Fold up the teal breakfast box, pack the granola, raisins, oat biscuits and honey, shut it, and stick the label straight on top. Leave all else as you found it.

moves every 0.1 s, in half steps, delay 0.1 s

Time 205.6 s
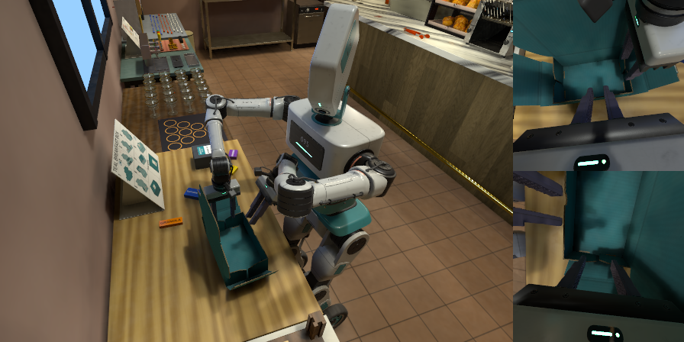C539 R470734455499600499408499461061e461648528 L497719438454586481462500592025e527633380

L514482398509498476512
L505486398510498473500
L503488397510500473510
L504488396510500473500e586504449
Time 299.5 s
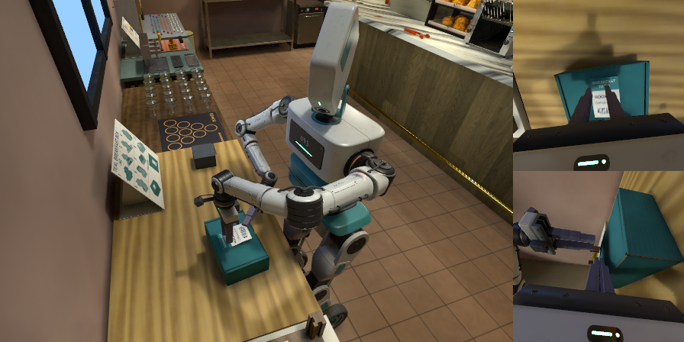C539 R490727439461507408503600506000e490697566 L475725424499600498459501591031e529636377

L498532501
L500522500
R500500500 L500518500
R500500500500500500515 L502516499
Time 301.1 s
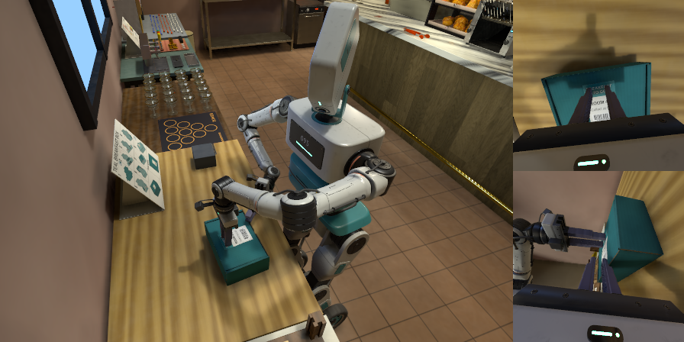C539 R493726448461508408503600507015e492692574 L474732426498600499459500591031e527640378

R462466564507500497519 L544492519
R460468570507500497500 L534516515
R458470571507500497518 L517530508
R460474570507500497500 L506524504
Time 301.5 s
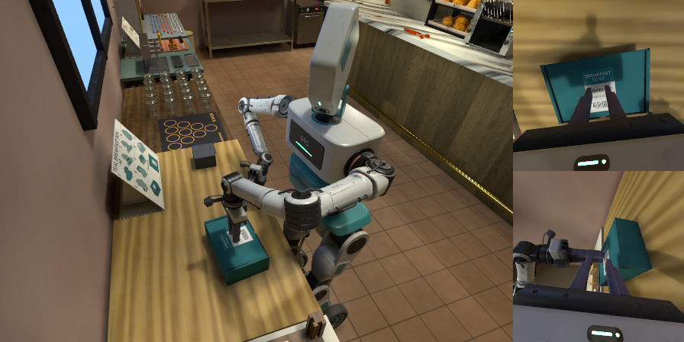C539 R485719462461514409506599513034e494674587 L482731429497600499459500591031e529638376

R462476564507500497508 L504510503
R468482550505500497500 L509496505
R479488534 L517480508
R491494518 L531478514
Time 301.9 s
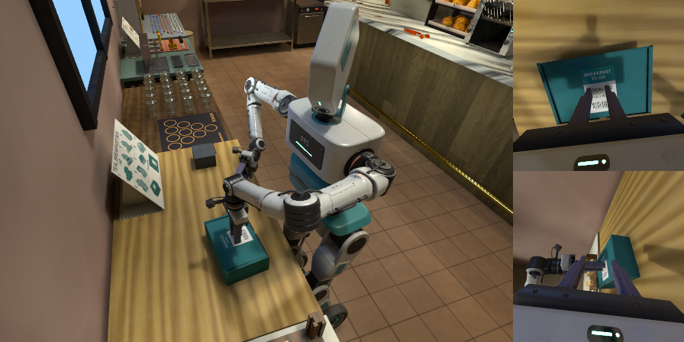C539 R477714476462520410508598519060e502656597 L483732430498600499460500591031e529639376

L544492519
L535516514
R499500498502500499500 L517530508e495506504
L506524504
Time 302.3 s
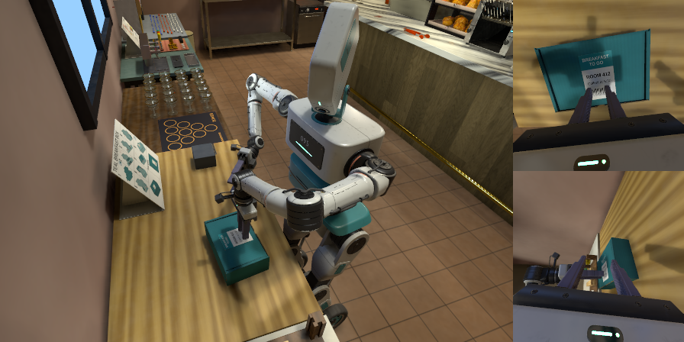C539 R476713478462520410508598519060e503653598 L490731433497600499459500591031e530637375

L503510501
hold
hold
L503484501
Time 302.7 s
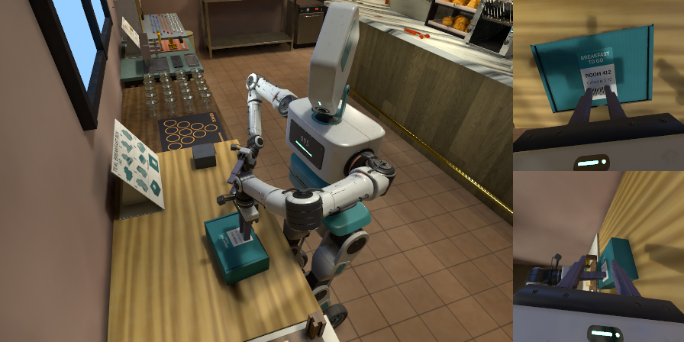C539 R476713478462521410508598519060e504653598 L491733433497600499459500591031e530637375

L503460492499500498509
L502442462500500500500
L504442429502500499521
L505452407501500497500
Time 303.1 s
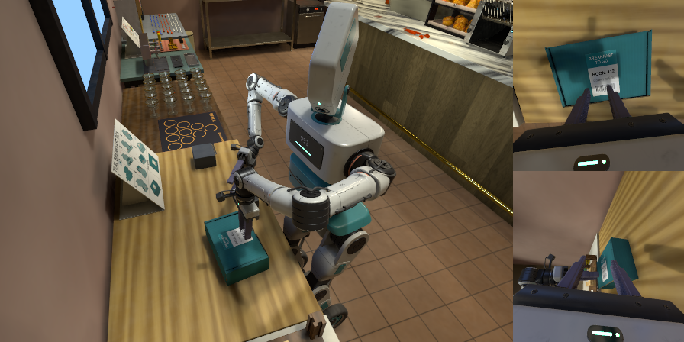C539 R476713478462521410508598519060e504653598 L492724427498600499459500591050e533633372

L507462402501500497512
L507466402501500497500
L506470404499500498506e557488462
L506476422499500498500
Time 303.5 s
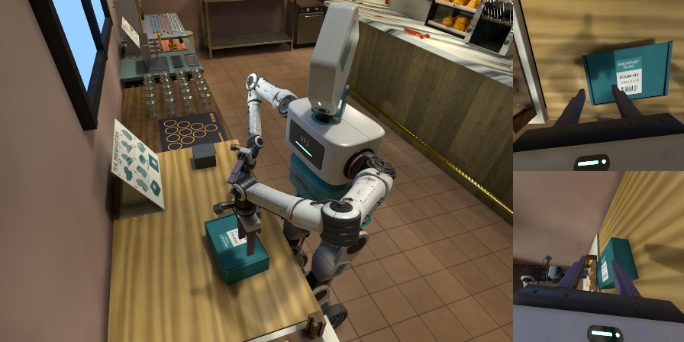C539 R476713478462521410508598519060e504653598 L493715406499600500460499591070e548631359

L504482447
L502490472
hold
hold
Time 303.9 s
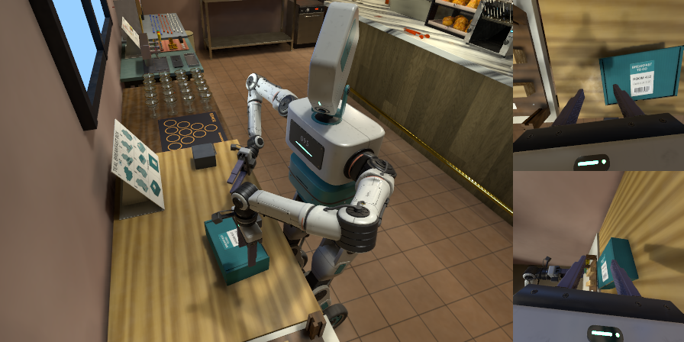C539 R476713478462521410508598519060e504653598 L494712396500600500460500591070e555629355

hold
hold
hold
hold
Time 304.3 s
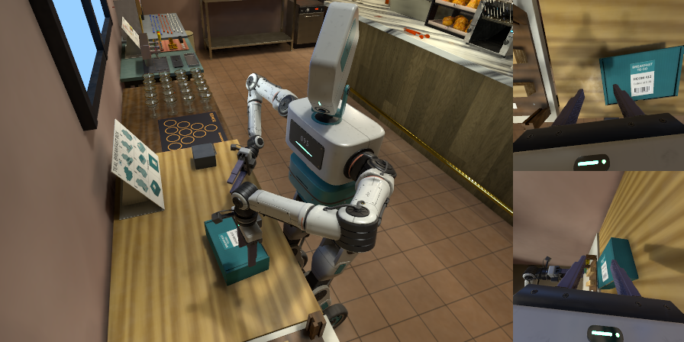C539 R476713478462521410508598519060e504653598 L494712396500600500460500591070e555629355

hold
hold
hold
hold
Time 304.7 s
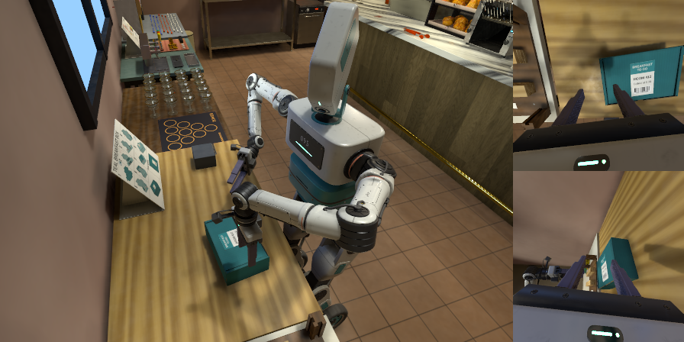C539 R476713478462521410508598519060e504653598 L494712396500600500460500591070e555629355

hold
hold
hold
hold
hold
L499500498
done
